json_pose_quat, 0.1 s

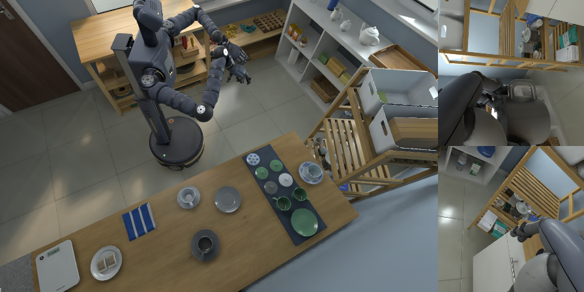R 531 -78 293, 0 0 -100, 100 0 0, 96, tips 15 -12 123, 23 106 124, 6 106 125, -10 40 66, -21 39 60. L 546 231 182, 51 35 -78, -64 76 -8, 66, tips 16 -9 124, 21 -91 127, 4 -91 125, -12 -89 122, -27 -90 109. Base. Camera 469 -972 1201, -2 45 -89, 100 6 1
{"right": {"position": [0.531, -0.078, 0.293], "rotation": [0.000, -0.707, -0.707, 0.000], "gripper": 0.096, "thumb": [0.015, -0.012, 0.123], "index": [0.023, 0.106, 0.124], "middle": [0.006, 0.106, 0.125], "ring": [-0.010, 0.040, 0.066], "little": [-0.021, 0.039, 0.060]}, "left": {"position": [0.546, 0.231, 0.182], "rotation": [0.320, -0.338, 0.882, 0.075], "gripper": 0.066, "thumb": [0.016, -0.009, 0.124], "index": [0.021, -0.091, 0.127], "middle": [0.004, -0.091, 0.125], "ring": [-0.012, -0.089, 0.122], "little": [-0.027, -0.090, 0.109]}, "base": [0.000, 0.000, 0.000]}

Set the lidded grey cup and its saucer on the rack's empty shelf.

{"right": {"position": [0.530, -0.077, 0.293], "thumb": [0.015, -0.009, 0.124], "index": [0.023, 0.101, 0.125], "middle": [0.006, 0.103, 0.125], "ring": [-0.010, 0.040, 0.067]}, "left": {"position": [0.545, 0.232, 0.183], "gripper": 0.051, "thumb": [0.014, -0.029, 0.122], "index": [0.021, -0.089, 0.128], "middle": [0.005, -0.077, 0.124], "ring": [-0.012, -0.086, 0.122], "little": [-0.027, -0.091, 0.109]}}
